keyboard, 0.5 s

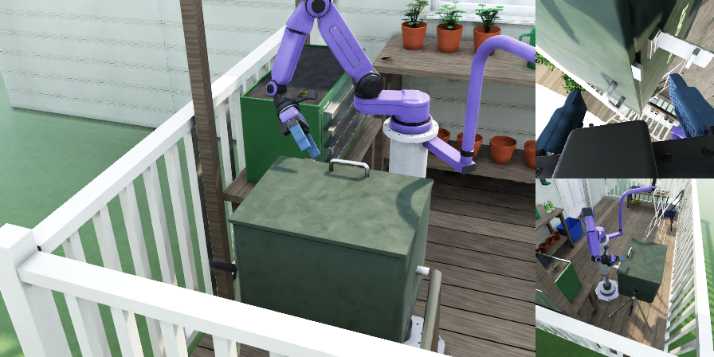R 72 825 1518, 40 59 -70, 30 64 71, 94. Camera 1826, -3 52 86, 100 6 0

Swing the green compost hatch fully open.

> a17 r15 s30
